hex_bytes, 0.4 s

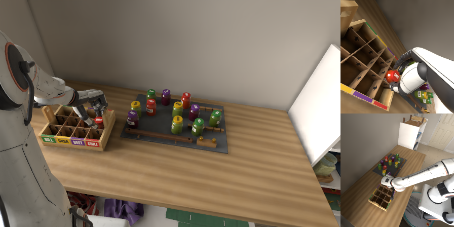R -281 644 646, 33 94 -2, 7 -1 100, 52, tips 21 29 177, 33 102 178, 9 102 178, -14 60 82, -32 58 74. Base. Camera 743, 5 67 74, 100 -7 0

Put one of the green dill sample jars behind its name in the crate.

8008008008008008008DB8008148008008008008008008008067D783780F7DD87E800800800
